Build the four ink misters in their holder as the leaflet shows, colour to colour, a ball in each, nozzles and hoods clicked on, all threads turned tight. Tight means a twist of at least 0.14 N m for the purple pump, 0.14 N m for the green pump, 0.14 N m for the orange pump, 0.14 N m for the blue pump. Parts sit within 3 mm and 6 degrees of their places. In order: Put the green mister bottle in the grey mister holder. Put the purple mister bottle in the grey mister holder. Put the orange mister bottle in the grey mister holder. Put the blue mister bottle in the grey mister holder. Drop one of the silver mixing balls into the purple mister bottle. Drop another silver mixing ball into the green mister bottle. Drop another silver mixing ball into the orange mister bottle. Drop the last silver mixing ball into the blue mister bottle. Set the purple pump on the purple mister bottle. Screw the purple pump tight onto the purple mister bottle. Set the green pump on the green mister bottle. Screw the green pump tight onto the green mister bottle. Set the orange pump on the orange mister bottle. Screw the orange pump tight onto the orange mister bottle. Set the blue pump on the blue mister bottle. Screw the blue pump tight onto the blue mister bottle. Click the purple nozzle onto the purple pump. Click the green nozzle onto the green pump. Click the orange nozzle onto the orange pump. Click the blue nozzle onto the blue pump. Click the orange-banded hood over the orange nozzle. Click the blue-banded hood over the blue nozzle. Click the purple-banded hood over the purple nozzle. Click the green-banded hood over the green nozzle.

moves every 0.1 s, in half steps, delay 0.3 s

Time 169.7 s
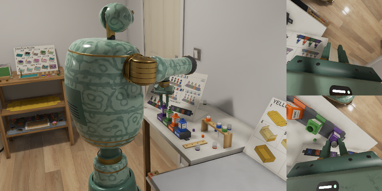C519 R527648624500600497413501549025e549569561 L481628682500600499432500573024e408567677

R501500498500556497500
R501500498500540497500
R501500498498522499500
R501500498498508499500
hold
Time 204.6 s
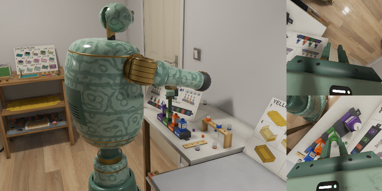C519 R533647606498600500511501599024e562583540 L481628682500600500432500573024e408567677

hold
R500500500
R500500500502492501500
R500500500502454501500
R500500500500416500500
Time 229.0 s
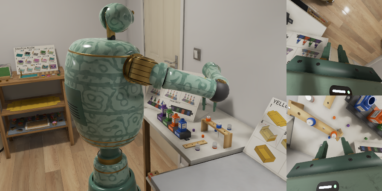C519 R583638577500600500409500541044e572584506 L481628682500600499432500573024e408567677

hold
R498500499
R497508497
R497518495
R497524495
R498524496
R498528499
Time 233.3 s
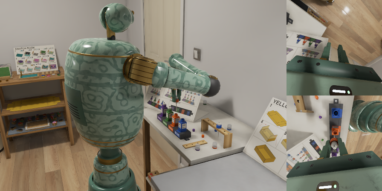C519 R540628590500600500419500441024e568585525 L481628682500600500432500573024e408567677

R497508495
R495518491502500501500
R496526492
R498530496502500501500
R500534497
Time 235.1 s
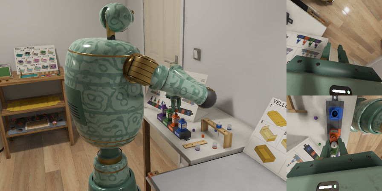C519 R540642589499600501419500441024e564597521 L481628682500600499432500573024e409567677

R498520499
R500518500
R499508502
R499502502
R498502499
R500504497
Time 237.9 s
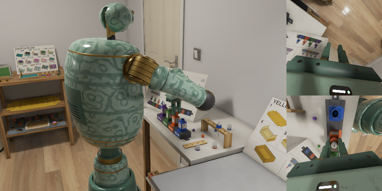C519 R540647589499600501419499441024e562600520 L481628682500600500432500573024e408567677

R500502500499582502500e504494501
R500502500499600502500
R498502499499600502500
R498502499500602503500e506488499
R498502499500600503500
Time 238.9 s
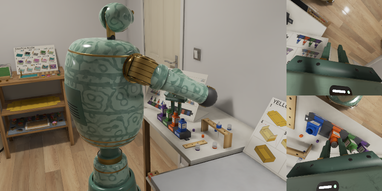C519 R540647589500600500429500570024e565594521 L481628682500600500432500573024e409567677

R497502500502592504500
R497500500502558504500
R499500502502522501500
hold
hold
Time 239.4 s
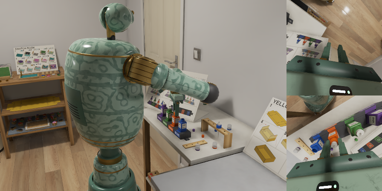C519 R540647589499600500502500600024e567591522 L481628682500600500432500573024e408567677

R499500502502500501510
hold
hold
hold
R500500497503492500500
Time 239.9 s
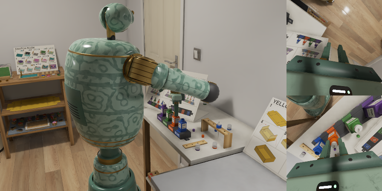C519 R540647589499600500504500600034e567591522 L481628682500600500432500573024e408567677

R500500497501454498500
R500500500501414498500e494516498
R499498502501394498500
R500500500500392497500
R500500497500390497500e490516500
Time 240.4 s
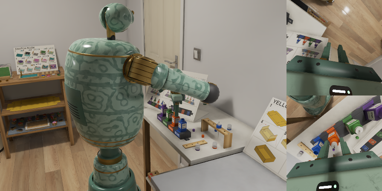C519 R540647589499600501481499598034e566592521 L481628682500600500432500573024e408567677

R500498497500392497500
R498498499501390498500
R500500500501392498500e492518501
R500500500500392497500
R500500500500392497500
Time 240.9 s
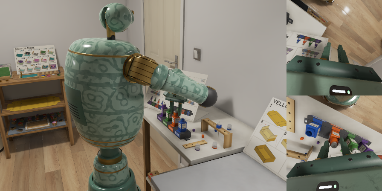C519 R540647589499600501407499536034e564596520 L481628682500600499432500573024e408567677

R498500499501392498500e488518498
R498500499501392498500
R500498500501390498500
R500498500500392497500e489518501
R500500500503392497500
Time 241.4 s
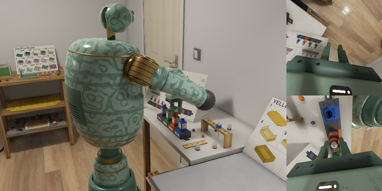C519 R540647589498600501427499432034e562601520 L481628682500600500432500573024e408567677

R498500499501390498500
R500500497501390498500
R500500500501392498500e486518499
R500498500503392497500
R498500499501392496500e484520500
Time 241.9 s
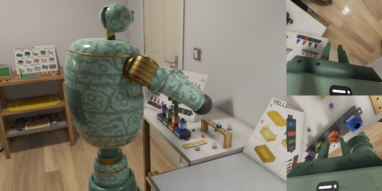C519 R540647589498600500519501402034e559605520 L481628682500600499432500573024e408567677

R500500497500392497500
R500500500501398498500
R500498500501436498500e489514501
R498500499500476500500
R500500500500496500500
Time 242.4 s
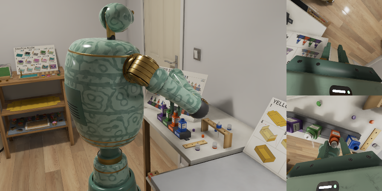C519 R540647589499600500589501454034e555609520 L481628682500600499432500573024e408567677

hold
hold
R498498499500500500465
hold
hold
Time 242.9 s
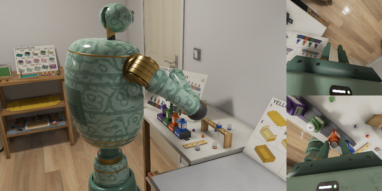C519 R540647589499600501596502472034e554611521 L481628682500600500432500573024e408567677

hold
R501500498500508500500
R500500500500546500500
R500500500499586502500
R500500500499604502500e514484499
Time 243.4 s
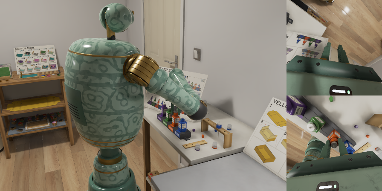C519 R540647589499600501595502470025e555610521 L481628682500600499432500573024e408567677

R498500499499608502500
R498500499499610502500e511486499
R498500499500610503500
R497500500500608503500
R497500500500608503500e510484500
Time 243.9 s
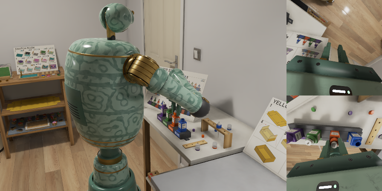C519 R540647589499600501535501406025e558606520 L481628682500600499432500573024e409567677

R499500502499610504500
R499500502500610503500e508488499
R500500500500610503500
R498500499500608503500
R497500500500610503500e507488501
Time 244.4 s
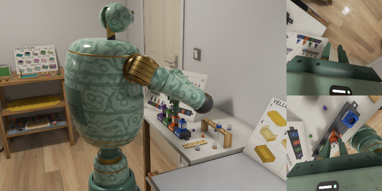C519 R540647589499600500447500415025e561601521 L481628682500600500432500573024e409567677

R497500500500610503500
R497500500500608503500
R497500500500608503500e507488501
R499500502501610506500
R499500502502610504500
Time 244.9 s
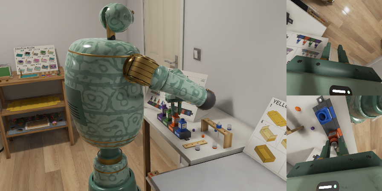C519 R540647589500600500400500510025e564597521 L481628682500600500432500573024e409567677

R497500500502610504500e506488499
R497500500502608504500
R497500500502610504500
R499500502500602503500e503490500
R499498502502564501500
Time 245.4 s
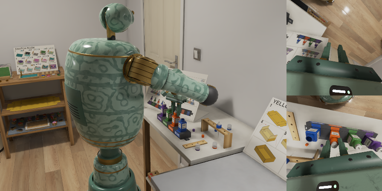C519 R540647589499600500456500590025e566593521 L481628682500600500432500573024e408567677

R499498502502524501500
hold
hold
R499498502502498501510
hold
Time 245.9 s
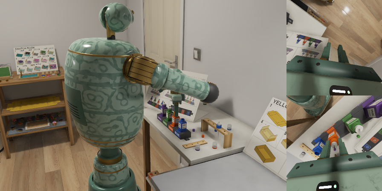C519 R540648589499600500504500600025e566591522 L481628682500600499432500573024e409567677

hold
hold
R500500497501494498500
R498500499501456498500
R498500499501414498500
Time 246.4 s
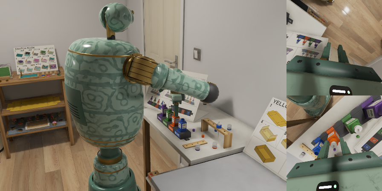C519 R540647589499600500503500600035e566591522 L481628682500600499432500573024e408567677

R500500500501394498500e493518496
R501500498501390498500
R500500500500392497500
R500500500500392497500e492516501
R498500499500390497500
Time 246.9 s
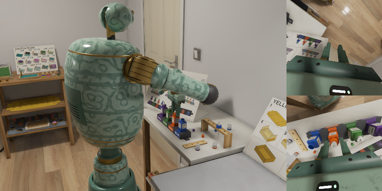C519 R540647589499600501436498577035e565594521 L481628682500600499432500573024e408567677

R500498497501390498500
R498498499501392498500e491518498
R500500500500390497500
R500502500500390497500
R500498500501392498500e490516500
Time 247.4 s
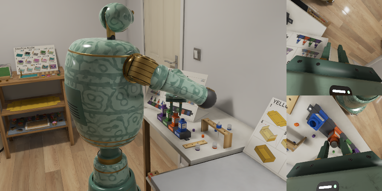C519 R540647589498600501401499487035e563598520 L481628682500600500432500573024e408567677

R498500499501390498500
R498500499501392498500
R500500500501394496500e489518501
R501500498501390496500
R501500498501390498500
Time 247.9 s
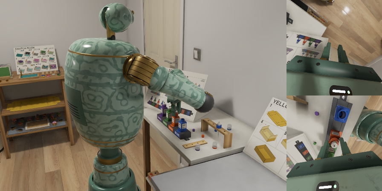C519 R540648589498600501450500413035e561602520 L481628682500600500432500573024e408567677

R500498500501390498500e487518500
R500498500501390498500
R498500499501392498500
R498500499501392498500e484518500
R498500499501398498500
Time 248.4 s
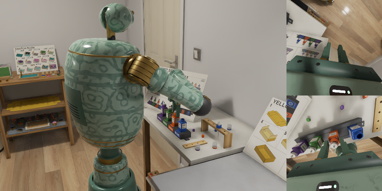C519 R540647589498600501556501417035e558607520 L481628682500600500432500573024e408568677

R500500500501436498500
R500500500501476498500
hold
hold
R498498499500502500465
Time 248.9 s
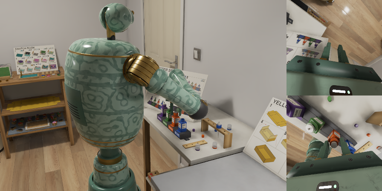C519 R540648589498600501596502472035e555610520 L481628682500600499432500573024e408567677

hold
hold
R500500500
R500500500500508500500
R500500500500546500500e503496500
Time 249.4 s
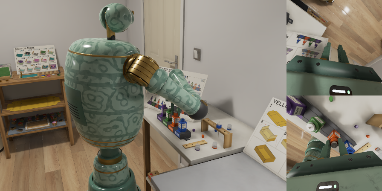C519 R540647589499600501596502472024e555610520 L481628682500600499432500573024e408567677

R500500500499586502500
R500500500499604502500e511486499
R498500499500608503500
R498500499500610503500
R497500500500608503500e511486499
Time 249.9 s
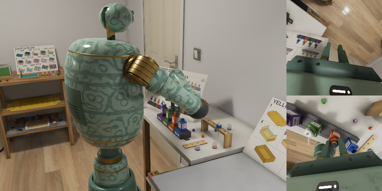C519 R540647589499600500576501435024e557608520 L481628682500600500432500573024e408567677

R497500500500606503500
R499500502500610503500
R499500502500610503500e508488499
R499500502500610503500
R499500502500610503500
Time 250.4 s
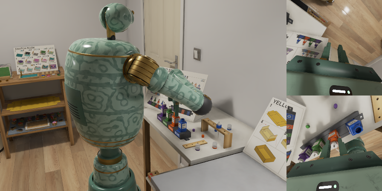C519 R540648589499600500475500403024e561603520 L481628682500600500432500573024e409567677

R500500500500608503500e507490498
R500500500502608501500
R499500502502608501500
R499500502500610503500e507488498
R500500500500610503500
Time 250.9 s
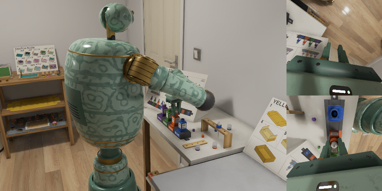C519 R540648589499600500405499469024e563599521 L481628682500600499432500573024e408567677

R497500500500608503500
R497500500500610503500e506490499
R497500500500610503500
R497500500502608504500
R499500502503608503500e505490497
